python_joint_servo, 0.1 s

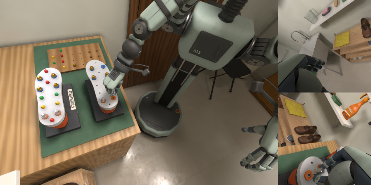R joints 151 -13 -27 126 -18 8 12, 477 -304 223, 0 -1 -100, 94 -33 0, 5, tips 13 26 104, 13 51 105, 6 38 52, -8 36 47. L joints 150 21 49 97 56 -18 -17, 545 138 379, 0 0 -100, -100 0 0, 81, tips 13 10 103, 18 -89 104, 3 -89 105, -11 -90 102. Torso joints 810. Base. Camera 750 -158 737, -53 -8 -84, -38 91 15
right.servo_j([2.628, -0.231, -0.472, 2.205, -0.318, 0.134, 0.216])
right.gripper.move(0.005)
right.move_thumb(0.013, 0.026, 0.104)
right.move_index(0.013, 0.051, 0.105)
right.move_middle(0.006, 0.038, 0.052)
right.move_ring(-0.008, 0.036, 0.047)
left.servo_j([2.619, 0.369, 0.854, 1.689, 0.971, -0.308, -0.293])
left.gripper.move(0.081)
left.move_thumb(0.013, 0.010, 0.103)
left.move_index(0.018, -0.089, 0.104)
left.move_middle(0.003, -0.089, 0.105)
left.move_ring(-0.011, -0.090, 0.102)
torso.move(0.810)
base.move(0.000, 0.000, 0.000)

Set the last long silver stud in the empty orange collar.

right.servo_j([2.598, -0.215, -0.452, 2.205, -0.295, 0.172, 0.223])
right.gripper.move(0.000)
right.move_thumb(0.014, 0.034, 0.102)
right.move_index(0.014, 0.043, 0.103)
left.servo_j([2.619, 0.369, 0.854, 1.688, 0.971, -0.309, -0.294])
